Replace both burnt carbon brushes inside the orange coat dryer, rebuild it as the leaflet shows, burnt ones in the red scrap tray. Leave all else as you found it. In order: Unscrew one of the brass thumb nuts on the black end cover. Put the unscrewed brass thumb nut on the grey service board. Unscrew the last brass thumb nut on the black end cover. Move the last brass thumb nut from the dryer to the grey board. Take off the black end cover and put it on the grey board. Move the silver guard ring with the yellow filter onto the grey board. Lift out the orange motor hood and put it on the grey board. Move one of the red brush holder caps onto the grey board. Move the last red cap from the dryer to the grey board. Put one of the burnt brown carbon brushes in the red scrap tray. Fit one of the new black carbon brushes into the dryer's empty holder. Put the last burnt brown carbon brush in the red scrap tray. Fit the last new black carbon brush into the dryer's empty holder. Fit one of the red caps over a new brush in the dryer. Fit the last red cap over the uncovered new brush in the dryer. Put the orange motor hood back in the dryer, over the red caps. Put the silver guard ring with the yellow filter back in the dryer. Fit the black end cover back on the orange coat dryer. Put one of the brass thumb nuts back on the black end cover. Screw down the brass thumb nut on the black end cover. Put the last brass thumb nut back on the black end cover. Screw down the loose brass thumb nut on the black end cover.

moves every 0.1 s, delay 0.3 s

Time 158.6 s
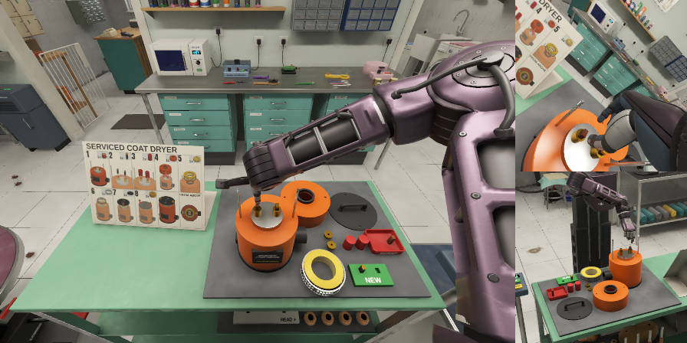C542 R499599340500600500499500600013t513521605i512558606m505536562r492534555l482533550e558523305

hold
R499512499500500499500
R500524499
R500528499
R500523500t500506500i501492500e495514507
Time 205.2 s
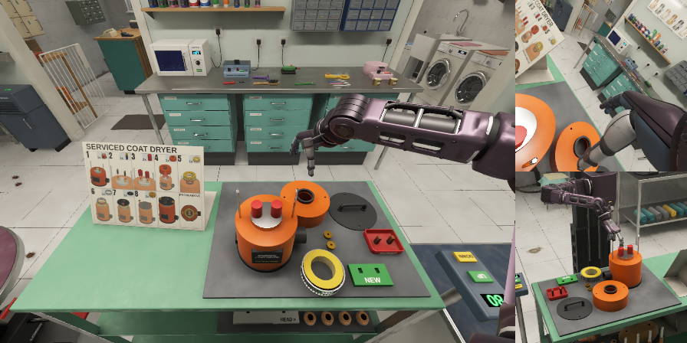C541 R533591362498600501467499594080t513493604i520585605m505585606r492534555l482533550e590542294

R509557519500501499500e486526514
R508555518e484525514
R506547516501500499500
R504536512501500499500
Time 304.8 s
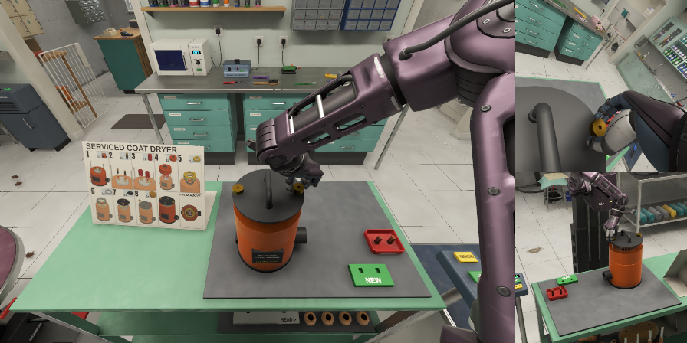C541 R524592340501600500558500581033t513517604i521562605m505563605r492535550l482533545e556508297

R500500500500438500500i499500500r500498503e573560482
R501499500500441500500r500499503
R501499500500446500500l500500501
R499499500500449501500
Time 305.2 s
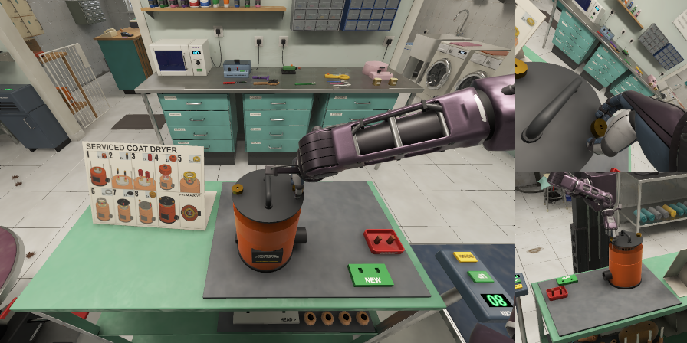C542 R523593339501600499488501599034t513516604i520563605m505563605r492533553l482533549e585525292

R498500500500452501500r500501501e514524495
R499500501500454501500e510534502
R500500501500452501500t500505500i500496500m500495500
R500499500499447501500
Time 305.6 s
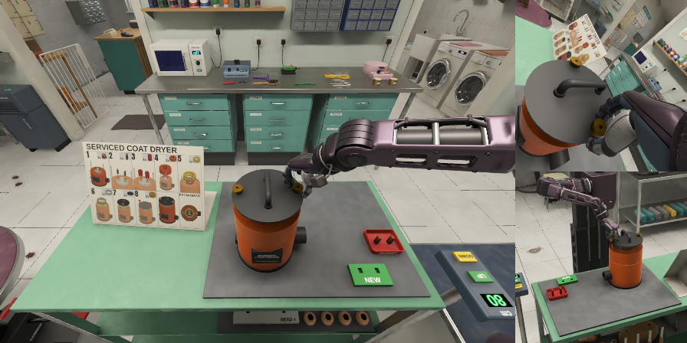C541 R524593340502600500427501569034t513516604i520563605m505563605r492533555l482533550e594534287

R498499499500441501500i500495500m500495500
R497500499500439501500t500504500i500496500m500495500
R498500499500459501500i500496500m500498500
R499500500500503500500i500499500
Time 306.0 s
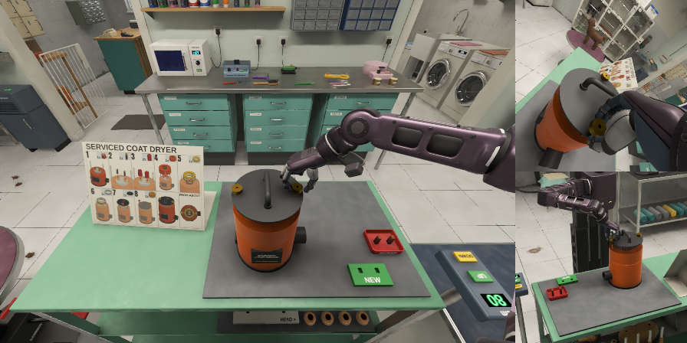C541 R524592340501600500400501506026t513520604i520559605m505558605r492534555l482533550e591545293

R499500499500540499500t500513497i500495499m500495498r500500499l500500499
R500500498501557499500t501522493i499491497m500490496r500500497l500500498
R499499498501558500500t503525491i498488496m499488495l501500498
R498499498501555501500t505525490i498485495m499486494l501500498
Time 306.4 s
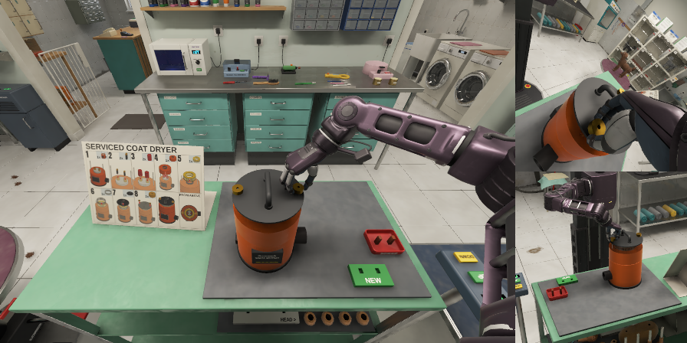C542 R524593340501600500400501496022t512522604i520557605m505556605r492534555l482533550e590547294

R498499498501551501500t506524491r500500498l501501498
R498499498501551500500m500487495r500500498e497483498
R498499499501551500500r500500498l500500498
R498499499501553500500e482485514
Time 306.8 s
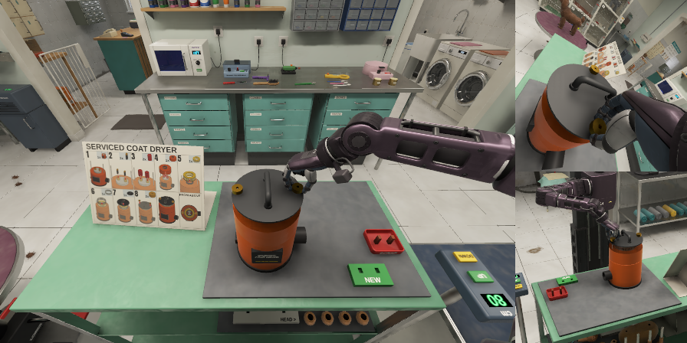C542 R524593340501600500424501565019t511524604i521556605m504555605r492534552l483533547e596541287

R498499499501557500500i497487496r500500498l500500498e471483522
R497499499501560500500t505522492m500488495r500500498e456468526
R497499499501562499500t505521492e442453524
R498499499500562499500i498487496m501489496r500501499l500501499e429446518
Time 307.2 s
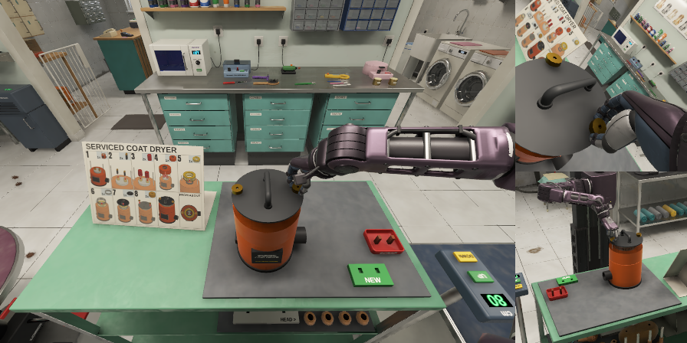C542 R524593340500600499495501600019t512524604i521556605m504555605r492534549l482534544e590535292

R498499499500563498500t505521493r500501499e423449511
R499499499500562498500t503512497i499493498m500494498e421458505
R499499499501563498500t500501500i499499500m499499500r500499500l500499500e425471502
R498498499501553499500t500498500i499502500m499502500e446487502
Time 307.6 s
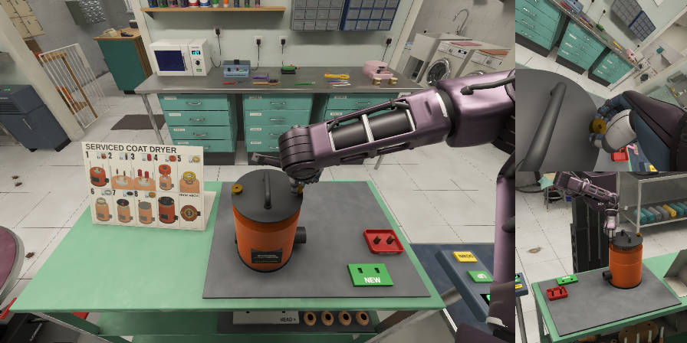C542 R524593340499600499562501578019t512524604i521556605m505555605r492535548l482534543e565517300

R498499499501530499500t500496500i499504500m499504500
R500499499t500493500i500505500m500506500r500500502l500500501
Rt500494500i500505499m501505499r500500502l501499502
Ri500502500m501503500r500501504l501499504
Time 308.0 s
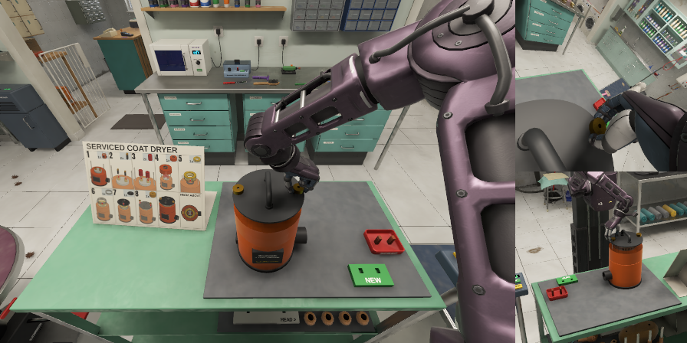C542 R524593340500600500598500522025t512522604i520559605m504559606r492534548l482534543e545510300

R499499499500497500500r500500503
R499499500500479500500r500499503
R499500500500457500500r500499502l500500502
R499499498500443500500
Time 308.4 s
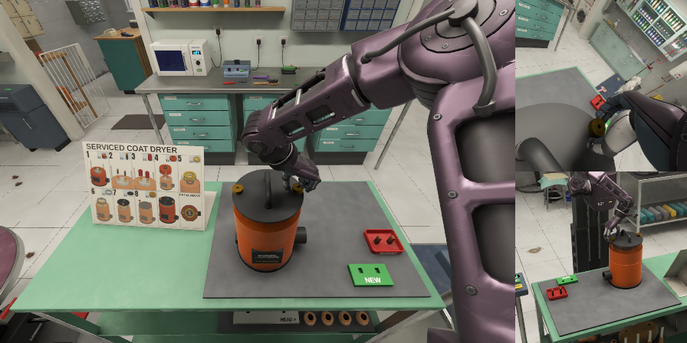C542 R524593340500600500598500522034t512516604i520563605m505563605r492534552l482533547e544510301

R499499497500439500500r500500501e552502487
R499499498500439500500r500500501l500500501e569521490
R499500499500438501500e582542489
R499500499500439501500l500500501e579555486
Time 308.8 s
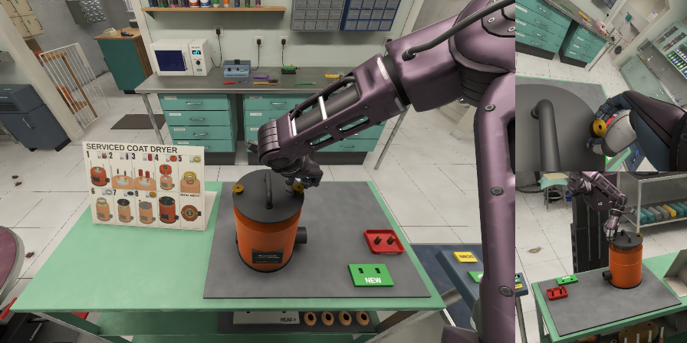C541 R524592340501600500554500584034t512516604i520563605m505563605r492533554l482532549e558508297

R500500500500440501500r499501501e568557481
R501500500501443500500
R501500500501447500500
R499499499500450500500
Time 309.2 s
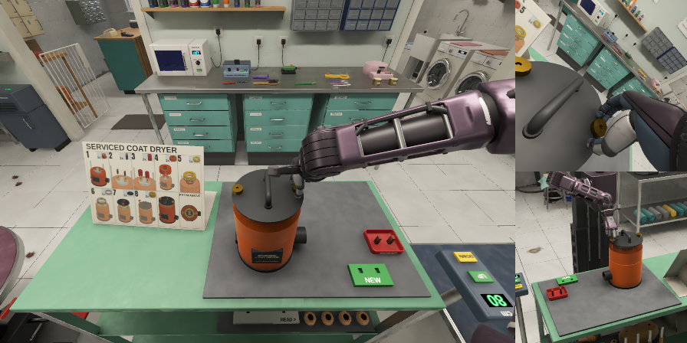C542 R523593339501600499485501599034t512516604i520563605m505563605r492533555l482532550e586526291

R498499500500452501500e512524497
R499499501500453501500t500502500i500497500m501497500e509537504
R501500501499451501500t500504500i500495500m501495500e502541511
R500500500499446501500t500504500i500495500m500495500
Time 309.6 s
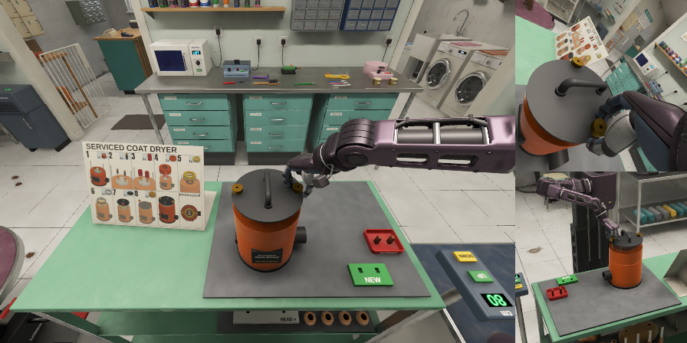C541 R524592340502600501425501566034t512516604i520563605m505563605r491534555l482533550e594534287

R498500499499441501500t500504500i500494500m500494500
R497500499500440500500t500504500
R498500499500467501500m500499500
R499500499500511500500t501506499i499497499m500497499
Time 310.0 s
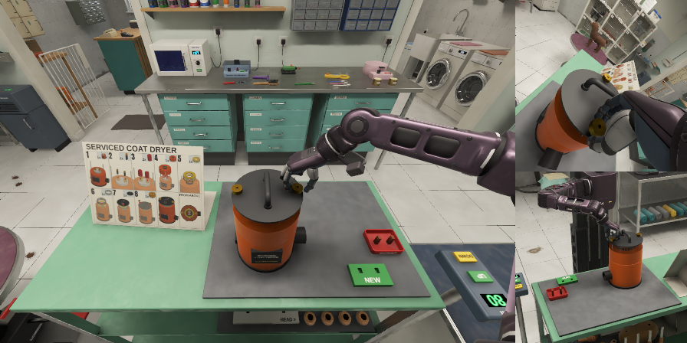C542 R524593340500600500400500491024t512520604i520556606m505557606r491534555l482533550e591547293

R500500498501546499500t501516496i499493498m499493497r500500498l500500498
R500499497501559499500t503525491i498488496m499488495l501500498e527486472
R499499498501559500500t504524491i498487495r500500497
R498499498501554501500t505524491i498484495m500486494l501501498
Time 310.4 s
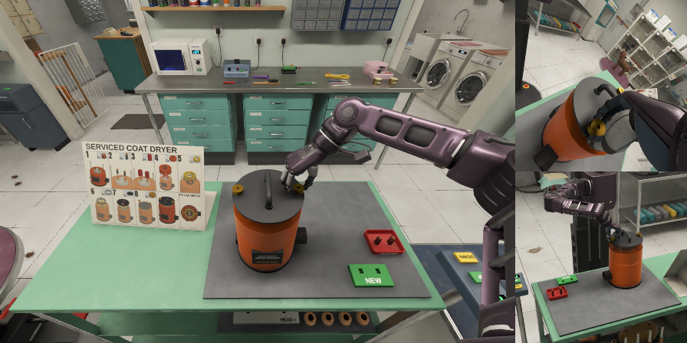C542 R524593340501600500400501509020t511523604i520555605m505555605r491534554l482533549e591548294

R498499498501553501500r500500498l501500498
R498499498501553500500t506524491i498485495r500500498l500500498e496482500
R498499498501553500500t506520493i497488496m500489496r500500498l500500498
R498499498501557500500t506516495i497490497m499491497r500500498l500500498
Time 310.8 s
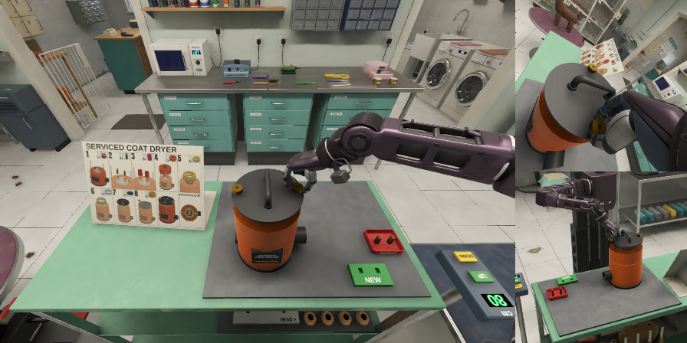C542 R524593340501600500433501574018t510524604i521554605m505554605r491534552l483533547e596542287

R497499498501559500500t506512497i498492498m499493498r500500498e467479524
R497499498501561500500t505510498i499493498m500494498r500501498l500501498e451461526
R497499498501562499500t505509498e438448522
R497499498501562499500t505508498m500495498r500501499e428447516
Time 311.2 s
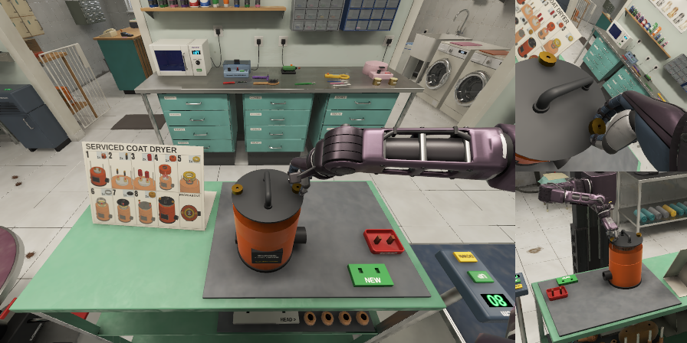C542 R524593340500600499493501600019t511523604i520555606m505554605r492533550l482533545e588536293

R498499499501562499500t504508498i499494498r500501499e425454510
R498499499501562499500t501503499i499497499m500498499e426464505
R498499499500559499500t499499500i500501500m500501500r500499500e432476502
R498498500501526499500t499497500i500502500m500503500r500499501e461482496
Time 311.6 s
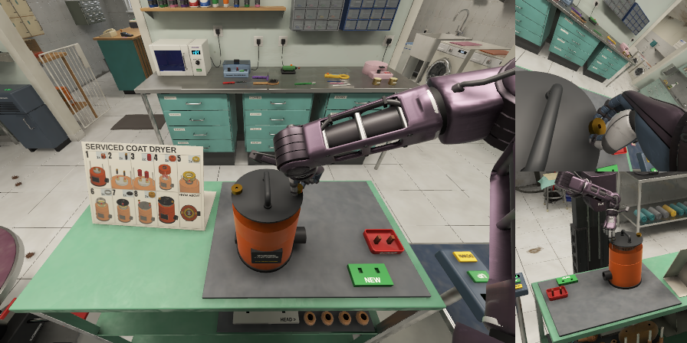C542 R524593340500600499576501565020t512522604i520556605m505555605r492535548l482534543e563517300

R499498500501481499500t500495500i500504500m500504500
R500499499500449500500t501493501i500507500m500507500r500500502l500500501e527488485
R500499498500439500500t501496501i500505500l500499504e548499486
R499499498500438500500t501498500r500501504e568521490
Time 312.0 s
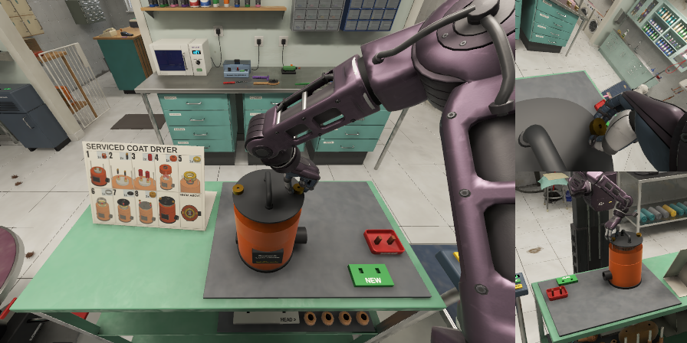C542 R525593340501600500589500545026t511520604i520558606m505559606r492534549l482534543e549509299

R498499499500438500500m500500499r500500503e583542491
R499500499500438501500i500499500m500499500e583556486
R500500500500438501500r500500502l500500501e571559481
R501499500501442500500r500500502l500500501
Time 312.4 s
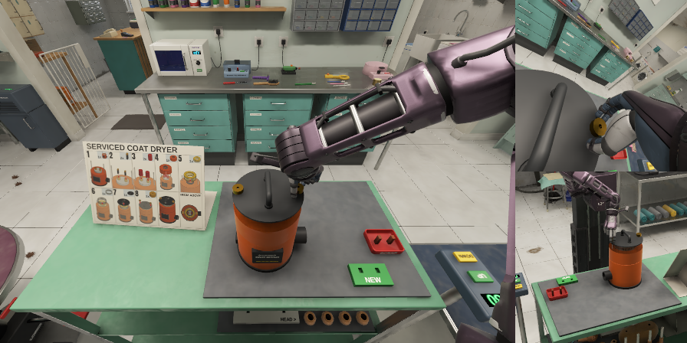C541 R524593340501600499518501598035t512516604i520563606m505563605r492534552l482533547e572515295

R501499500501447500500l500500501
R499499499500450501500r500500502l501500501
R499500500500453501500l501500502e513524496
R499499502500455501500i500498500m500498500e509536504
